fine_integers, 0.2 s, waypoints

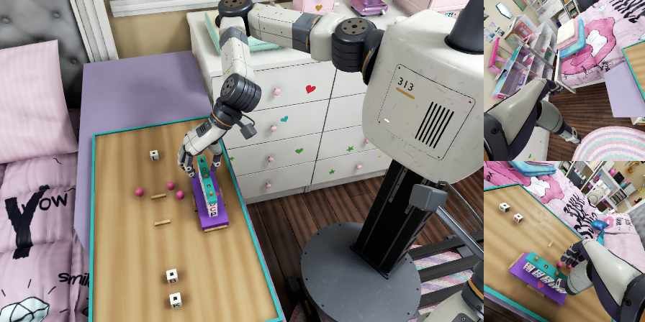R 458 -318 881, 1 2 -100, 94 -33 0, 37, tips 15 21 124, 21 73 125, 4 73 125, -12 74 122, -29 74 109. L 575 244 1093, 0 0 -100, -100 0 0, 96, tips 15 12 123, 21 -106 124, 4 -106 125, -13 -107 122, -28 -104 102. Base. Camera 779 212 1546, -45 -53 -72, -77 64 1
45789,-31794,88128,-25588,-18086,-305,3689,1465,2109,12416,2058,7327,12534,378,7269,12504,-1195,7385,12207,-2894,7433,10907,57533,24430,109336,22215,-22204,3,9600,1511,1201,12308,2106,-10566,12423,401,-10620,12530,-1251,-10691,12154,-2811,-10438,10221,0,0,0

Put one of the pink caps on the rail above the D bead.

47879,-35796,88021,-25891,-17681,-138,4228,1468,1811,12404,2055,7562,12525,379,7501,12503,-1192,7625,12197,-2863,7769,10894,57526,24422,109339,22216,-22205,1,9600,1511,1201,12308,2106,-10566,12423,401,-10620,12530,-1251,-10691,12154,-2811,-10438,10221,4,2,0
